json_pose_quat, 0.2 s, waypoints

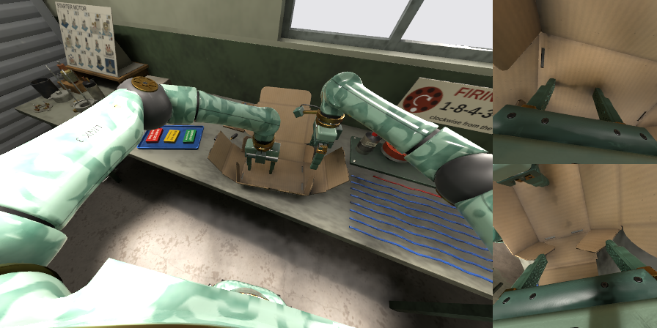R 568 -126 98, -9 0 -100, 100 -3 -9, 109. L 528 46 15, -5 0 -100, 1 -100 0, 70. Base. Camera 152 16 511, 61 13 -78, 22 -98 0
{"right": {"position": [0.568, -0.126, 0.098], "rotation": [0.029, -0.715, -0.698, 0.033], "gripper": 0.109}, "left": {"position": [0.528, 0.046, 0.015], "rotation": [0.001, 1.000, 0.003, -0.024], "gripper": 0.070}, "base": [0.000, 0.000, 0.000]}

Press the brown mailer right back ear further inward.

{"right": {"position": [0.550, -0.126, 0.099], "rotation": [0.046, -0.714, -0.697, 0.048]}, "left": {"position": [0.528, 0.046, 0.004], "rotation": [0.004, 1.000, 0.001, -0.029]}}
